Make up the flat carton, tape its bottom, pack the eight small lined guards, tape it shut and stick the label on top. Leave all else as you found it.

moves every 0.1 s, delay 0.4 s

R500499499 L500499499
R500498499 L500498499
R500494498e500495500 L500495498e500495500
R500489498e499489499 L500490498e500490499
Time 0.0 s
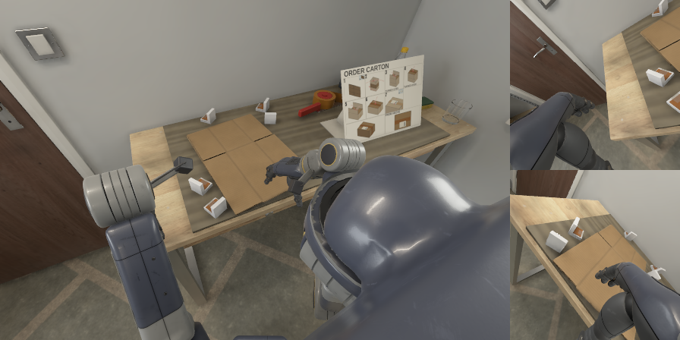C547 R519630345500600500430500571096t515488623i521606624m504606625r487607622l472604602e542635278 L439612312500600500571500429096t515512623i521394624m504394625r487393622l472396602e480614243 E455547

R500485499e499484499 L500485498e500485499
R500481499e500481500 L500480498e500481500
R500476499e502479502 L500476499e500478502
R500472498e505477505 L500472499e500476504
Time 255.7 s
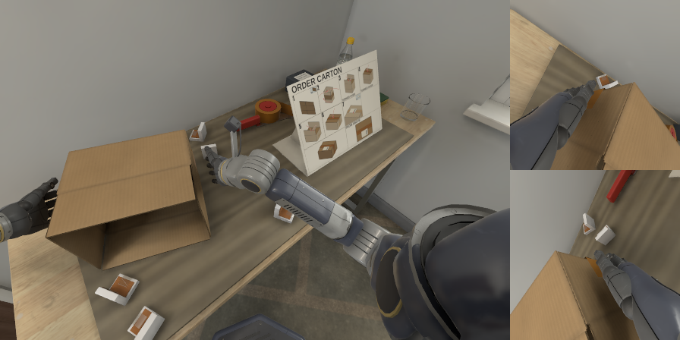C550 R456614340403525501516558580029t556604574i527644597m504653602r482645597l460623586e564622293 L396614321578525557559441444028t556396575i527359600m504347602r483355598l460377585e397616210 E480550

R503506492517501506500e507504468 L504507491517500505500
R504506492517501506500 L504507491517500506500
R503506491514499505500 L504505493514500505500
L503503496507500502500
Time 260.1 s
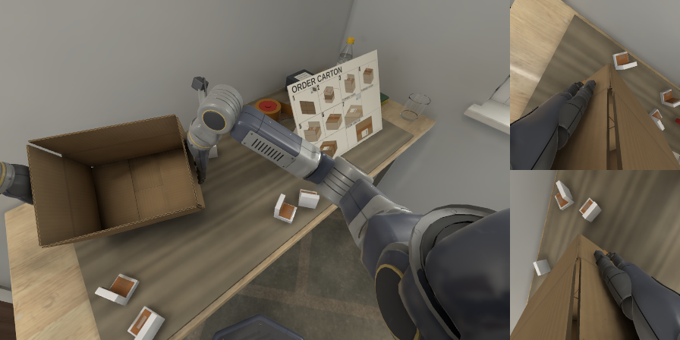C550 R445606340410541485533586539030t556604575i527643596m504654601r482645597l460623585e548600319 L404605327582540540548413487031t556396574i527355595m504345600r482354596l460377585e382596231 E480550

R492518504483499500500t499500500i500497504l500499501 L506518510486501491500i500502503l501503502
R493520504484500500500t497501500i500495505m500493508l500499500 L505520509486500491500i500503503r500506506l500500499
R496519504486500500500t496501500 L503520507488500492500t499500500l500499498
R504511503491500502500t499501500i500495506r500494507l500499501 L497512502494500494500r500505505
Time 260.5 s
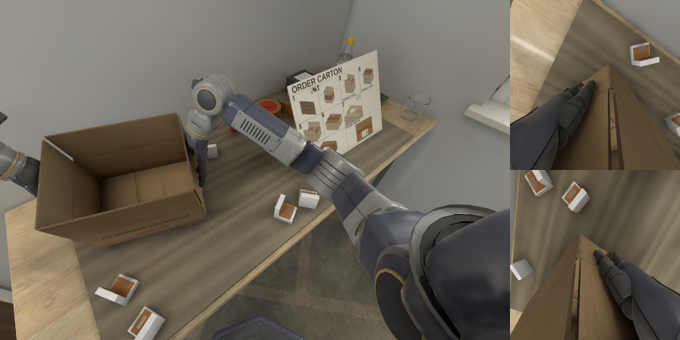C550 R444611344413543475540590517031t557603574i527644596m505654601r482645596l460623585e543596321 L403611330586542530542409509030t556396575i527356596m504346601r482355597l460378587e381589242 E480550

R513505503i500497504l499500500 L490505497r500505504
R518502504r500496504l500501500 L485501494i500500499m501506506r500503503
R521495504501501503500i500502498m499500500r500503498l500501499e519504500 L482494492502499498500i500497496m501504504r500497497
R520478501507500504500i500504496m500505495r500506495 L484477490507499501500m500495495r500494495l500500501e489491484
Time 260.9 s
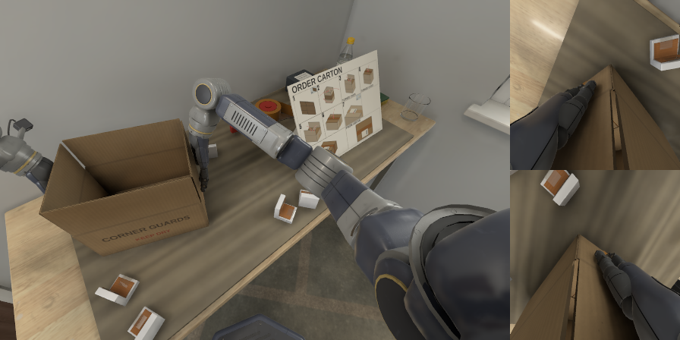C550 R444619347416542466545589499027t554605574i527642598m504652603r482643599l460622586e536594321 L401619333588542521536411527028t555396575i527358599m504349604r482358600l461378586e384585253 E480550

R519461498512500505500m500505494r500505495 L488460487512500503500m499494493e486491476
R518451495514500505500m500504495r500502497 L490451485514500505500m499494493r500497497l499500500e487492475
R517449494514500505500r500500499 L491449486515500505500i501496496m499495495e489492477
R517450495514500505500r500499500 L491450487515500504500
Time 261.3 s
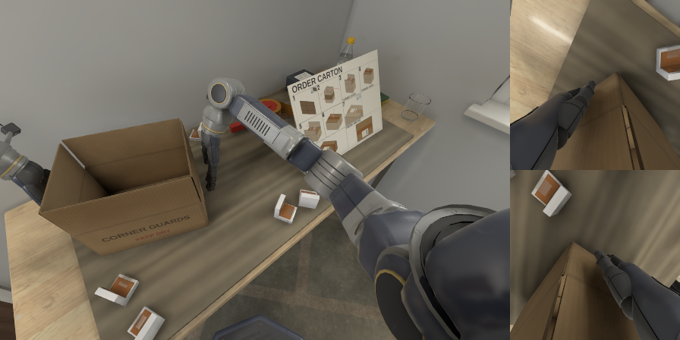C551 R452618348414539466542591499025t556604574i527641600m504648608r482642601l460623585e542596321 L394618330589539522533409526023t555396575i526361602m506356612r482359601l461378585e384584252 E480550

R515455496513500504500r500499500 L492455488514500503500
R509474497508500503500r500504495 L496473493508500502500i500496495
L499491497i500498497m500500499
R501500500 Li500498497
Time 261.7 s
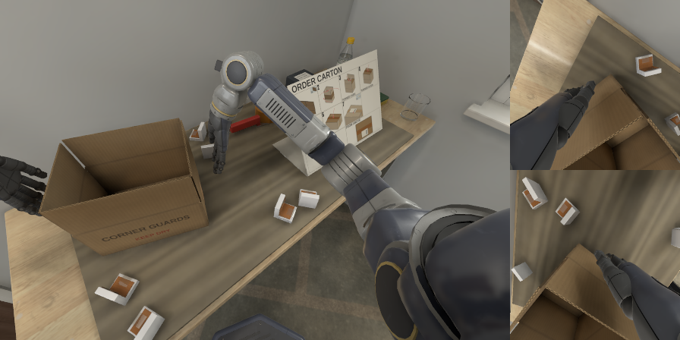C550 R458600347412539474536592516029t556604574i527643597m504653602r483642601l460623585e551594322 L390600326587540530539408509027t555396575i526360601m505348603r482355597l460378585e378580241 E480550

Lm500501500
Lm500500501
hold
Rr500499500
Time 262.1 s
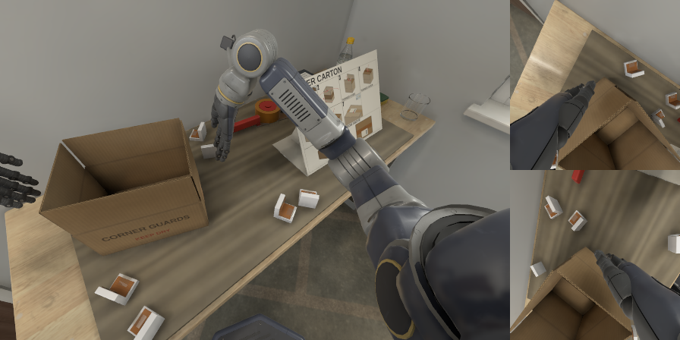C550 R462588347410539479532591527029t556604574i527643597m504653602r483642602l460623585e554591324 L387588323585539535542409497029t555396575i527357598m504347602r482355597l460378585e376578237 E480550

Rr499503496 Lm500501500
hold
hold
Lm500501500
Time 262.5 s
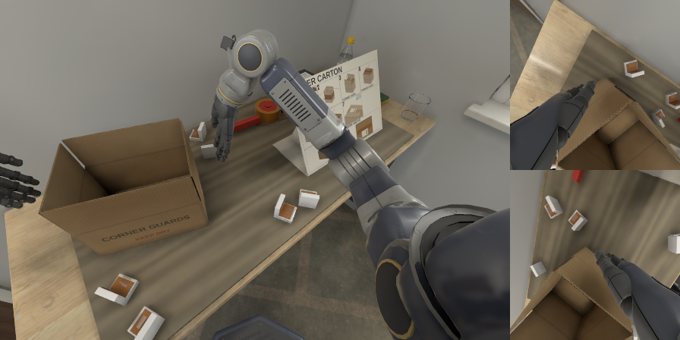C550 R462588346410538479532591527029t556604574i527643597m504653602r483642601l460623585e554591323 L387588323586539535542409497029t555396575i527358599m504346602r482355597l460378585e376578237 E480550

R502496499r500503496e501495500 L501496499m500501500e500495501
R502490499r500499500e501489500 L501490499m500496495e500489501
R501485499r500503496e500484500 L501484499e500484501
R501480499e499480501 L502480499e500480502
